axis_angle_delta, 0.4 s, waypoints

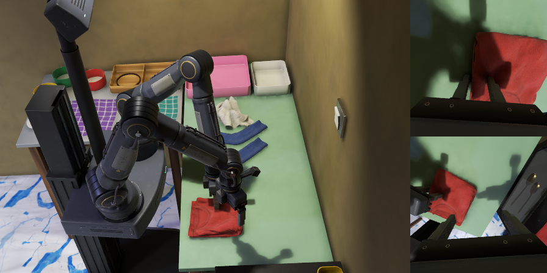R 446 -175 172, 0 -1 -100, 61 -80 1, 99. L 377 -18 17, 2 -17 -99, 9 -98 17, 38. Base. Camera 527 -1093 1368, -12 72 -68, 99 11 -6

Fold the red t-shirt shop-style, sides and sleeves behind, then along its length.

right position: 0.0 0.0 0.0
left position: 0.1 -0.4 -0.1; rotation: -1.00 -0.05 -0.01 2.6; gripper: 3.5
base: 0.0 0.0 0.0
